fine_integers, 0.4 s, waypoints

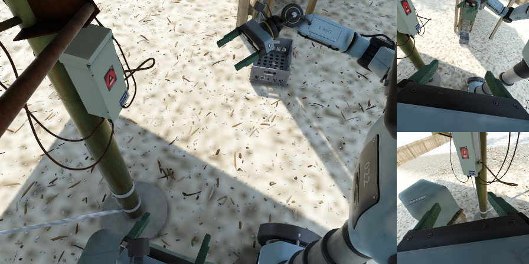R 456 -388 1203, 69 64 -34, 67 -74 -5, 110. L 415 184 1264, -1 -86 -50, -100 2 -2, 110. Camera 319 339 1840, 18 -54 -82, -95 -31 0
45627,-38790,120339,-21281,-7751,-14563,11000,41524,18394,126370,15616,-16166,9200,11000

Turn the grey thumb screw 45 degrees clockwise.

54446,-31704,114906,-21428,-5723,-17658,8170,41542,18405,126361,15609,-16160,9200,11000
